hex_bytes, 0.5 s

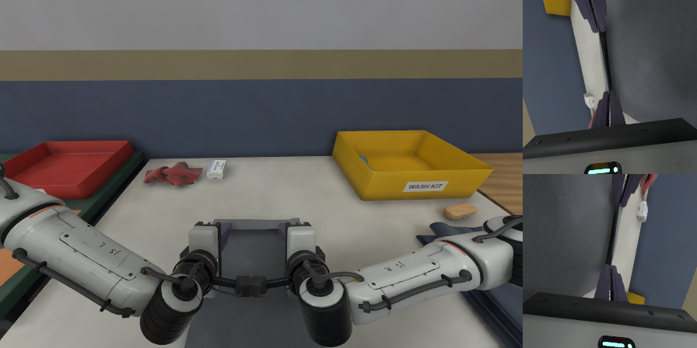R 60 415 333, -9 48 87, 0 -88 48, 4. L -92 417 334, 10 48 87, -1 88 -48, 4. Base. Head 0 35. Camera 450, 0 58 81, 100 0 0

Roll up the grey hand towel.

8007B87F2846807804FD28048447F07B98017F8FD0800800800800800
